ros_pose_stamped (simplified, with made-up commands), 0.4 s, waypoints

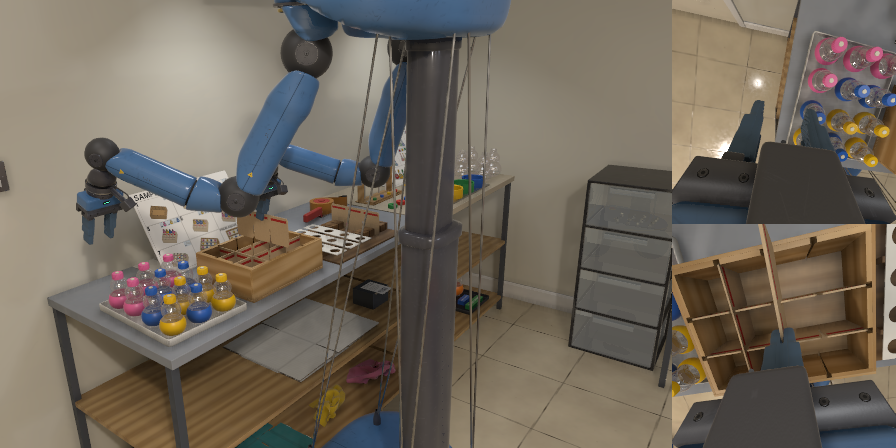R 492 -11 205, 26 -1 -97, -1 -100 1, 2. L 520 520 291, 34 0 -94, 0 -100 0, 44. Base. Camera -754 1197 740, 58 -75 -32, -79 -61 -3
right_pose: {position: {x: 0.4916, y: -0.0114, z: 0.2049}, orientation: {x: 0.991, y: -0.004, z: 0.130, w: 0.003}}
right_gripper: {position: 0.0017}
left_pose: {position: {x: 0.5205, y: 0.5197, z: 0.2911}, orientation: {x: 0.985, y: 0.002, z: 0.174, w: 0.002}}
left_gripper: {position: 0.0444}
base: {forward: 0.0000, left: 0.0000, turn_left: 0.000}

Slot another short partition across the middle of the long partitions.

right_pose: {position: {x: 0.4920, y: 0.0016, z: 0.2016}, orientation: {x: 0.991, y: -0.004, z: 0.130, w: 0.000}}
right_gripper: {position: 0.0000}
left_pose: {position: {x: 0.5204, y: 0.5193, z: 0.2913}, orientation: {x: 0.985, y: 0.002, z: 0.174, w: 0.002}}
base: {forward: 0.0002, left: 0.0000, turn_left: 0.000}
